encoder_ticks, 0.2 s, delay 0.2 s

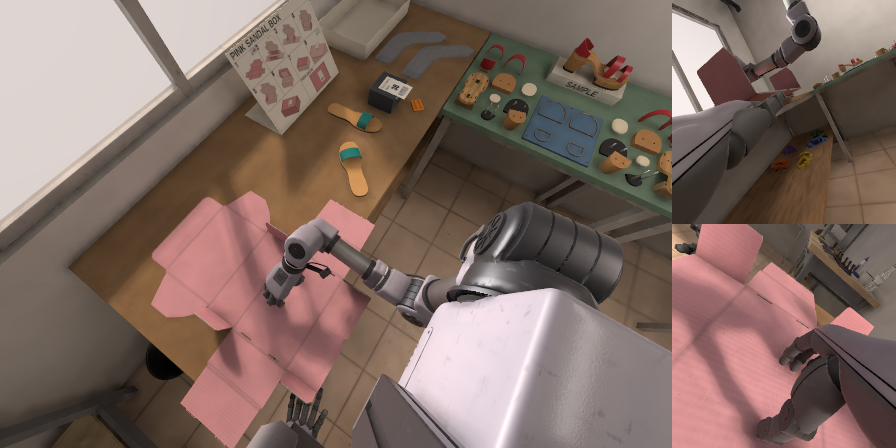R joints -5 -6 103 -149 92 101, 350 -35 837, 0 1 -100, 15 99 1, 73, tips 17 3 124, 24 90 126, 5 91 125, -15 92 122, -37 92 108. L joints -33 19 62 -67 80 43, 104 192 714, 5 -66 -75, -34 69 -63, 28, tips 55 -104 74, 30 -141 100, 5 -154 102, -20 -145 98, -44 -122 85. Torso joints 503. Base. Camera 192 -46 1591, 20 -30 -93, -83 -56 0
1994,1981,3215,354,3090,3192,73,17,3,124,24,90,126,5,91,125,-15,92,122,-37,92,108,1674,2263,2755,1284,2961,2542,28,55,-104,74,30,-141,100,5,-154,102,-20,-145,98,-44,-122,85,503,0,0,2048

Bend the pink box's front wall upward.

1989,1984,3201,352,3077,3184,73,16,4,124,24,91,126,5,91,125,-15,92,122,-37,92,108,1624,2165,2868,1227,2922,2639,28,55,-104,74,31,-143,97,5,-153,102,-20,-144,98,-44,-122,85,503,0,0,2048
